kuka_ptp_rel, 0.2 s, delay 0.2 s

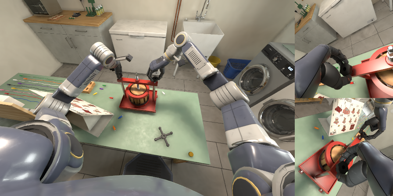R joints 6 79 -58 47 95 -89 -67, 560 32 1049, 2 3 -100, -26 97 2, 27, tips 15 25 124, 24 68 125, 6 68 126, -10 42 56, -22 42 51. L joints 49 68 -65 98 39 -92 47, 560 264 1048, 1 2 -100, -96 -26 -1, 28, tips 15 -24 124, 24 -67 125, 7 -67 126, -10 -43 56, -22 -42 51. Torso joints 619. Base. Camera 107 11 1470, 58 9 -81, 15 -99 0

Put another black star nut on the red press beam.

R: PTP_REL {A1 0.17, A2 -0.62, A3 -0.14, A4 0.53, A5 -0.50, A6 0.83, A7 0.90}
R: GRIP(12.5)
L: PTP_REL {A1 0.53, A2 -0.63, A3 -0.30, A4 0.01, A5 0.08, A6 1.04, A7 -1.12}
L: GRIP(12.3)
L: SET_thumb({thumb_x 0.6, thumb_y -1.7, thumb_z -0.1})
